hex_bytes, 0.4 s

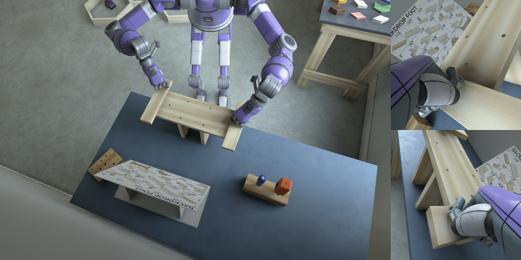R -243 1015 691, 0 100 -1, 48 0 -88, 0, tips 38 80 84, 20 42 63, 6 39 63, -10 38 59. L 121 1015 493, 0 100 -1, 83 1 56, 0, tips 38 -81 84, 20 -43 64, 5 -40 64, -10 -38 59. Base. Camera 1194, -7 91 41, 100 8 0

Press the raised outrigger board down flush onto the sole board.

62C9797B1800800800FFF82B7E981A8008008008008008008008008008008017E0800800800FFF81080080E800800800800800800800800800800800800
